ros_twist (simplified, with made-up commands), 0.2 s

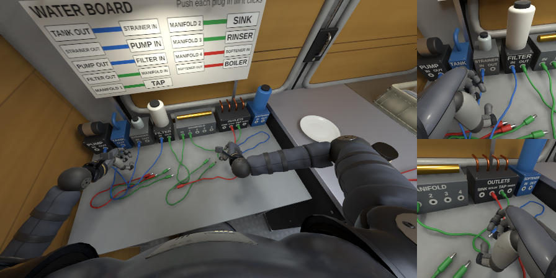R 478 -117 75, 32 39 -86, 84 -54 7, 14, tips 17 27 106, 17 68 108, 6 43 74, -10 40 66, -21 39 59. L 439 301 142, 18 -46 -87, -93 -37 0, 14, tips 17 -27 106, 17 -67 108, 7 -43 75, -10 -40 66, -22 -39 59. Base. Head -6 54. Camera 122 -7 703, 58 -6 -81, -10 -100 0

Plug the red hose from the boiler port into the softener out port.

right_twist: {linear: {x: -0.165, y: 0.117, z: -0.014}, angular: {x: 0.03, y: 0.10, z: 1.15}}
right_gripper: {position: 0.014}
right_thumb: {thumb_x: 0.000, thumb_y: 0.000, thumb_z: 0.000}
right_index: {index_x: 0.000, index_y: 0.000, index_z: 0.000}
right_middle: {middle_x: 0.000, middle_y: 0.000, middle_z: 0.000}
right_ring: {ring_x: 0.000, ring_y: 0.000, ring_z: 0.000}
right_little: {little_x: 0.000, little_y: 0.000, little_z: 0.000}
left_twist: {linear: {x: 0.000, y: 0.000, z: 0.000}, angular: {x: 0.00, y: 0.00, z: 0.00}}
left_gripper: {position: 0.014}
left_thumb: {thumb_x: 0.000, thumb_y: 0.000, thumb_z: 0.000}
left_index: {index_x: 0.000, index_y: 0.000, index_z: 0.000}
left_middle: {middle_x: 0.000, middle_y: 0.000, middle_z: 0.000}
left_ring: {ring_x: 0.000, ring_y: 0.000, ring_z: 0.000}
left_little: {little_x: 0.000, little_y: 0.000, little_z: 0.000}
cmd_vel: {linear: {x: 0.000, y: 0.000}, angular: {z: 0.00}}
head: {pan: 0.00, tilt: 0.00}
